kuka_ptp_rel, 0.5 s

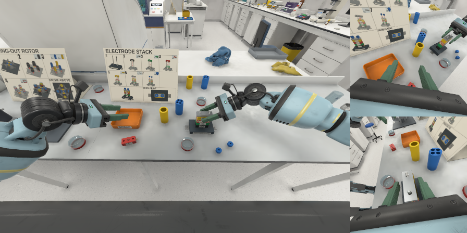R joints 97 49 -85 92 -51 51 -68, 531 -131 100, 1 82 -58, 100 -1 0, 48. L joints 47 56 -19 127 -111 60 0, 496 217 159, 57 -58 -57, -71 -70 0, 56. Torso joints 440. Base. Head 0 49. Camera 173 0 499, 66 0 -75, 0 -100 0

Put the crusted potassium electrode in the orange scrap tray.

R: PTP_REL {A1 -0.01, A2 0.02, A3 -0.01, A4 0.06, A5 -0.01, A6 -0.03, A7 0.02}
R: GRIP(0.0)
L: PTP_REL {A1 -0.03, A2 0.03, A3 0.03, A4 0.06, A5 0.00, A6 -0.01, A7 0.03}
